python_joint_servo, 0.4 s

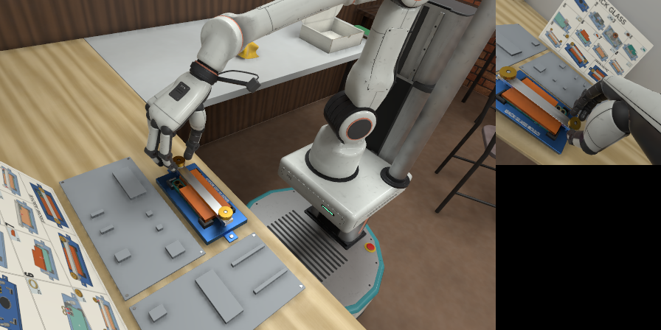R joints 27 -9 124 22 41 -64, 525 -136 68, 1 -1 -100, 100 8 1, 30, tips 21 41 176, 34 91 178, 9 92 178, -14 57 94, -30 55 85. Torso joints 323. Base. Camera 837 396 616, -53 -52 -67, -77 63 12
arm.servo_j([0.466, -0.157, 2.172, 0.376, 0.720, -1.111])
arm.gripper.move(0.030)
arm.move_thumb(0.021, 0.041, 0.176)
arm.move_index(0.034, 0.091, 0.178)
arm.move_middle(0.009, 0.092, 0.178)
arm.move_ring(-0.014, 0.057, 0.094)
arm.move_little(-0.030, 0.055, 0.085)
torso.move(0.323)
base.move(0.000, 0.000, 0.000)

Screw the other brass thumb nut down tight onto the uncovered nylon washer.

arm.servo_j([0.557, -0.014, 2.028, 0.448, 1.083, -1.757])
arm.move_thumb(0.021, 0.040, 0.176)
